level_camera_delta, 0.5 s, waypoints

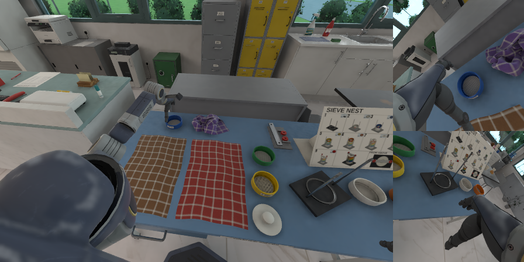R 479 492 9, 0 100 0, 64 0 76, 96, tips 15 -12 123, 21 106 124, 4 106 125, -13 107 122, -28 104 102. L -154 522 665, 0 100 -1, -11 -1 -99, 96, tips 15 36 106, 21 -130 107, 4 -130 108, -13 -131 105, -30 -124 84. Base. Head 30 45. Camera 1445, 0 71 71, 100 0 0

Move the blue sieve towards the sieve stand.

R500500500500500500500 L511550539501496500500t500500500i500500500m500500499r500500500l500500499 B500500500 E499501
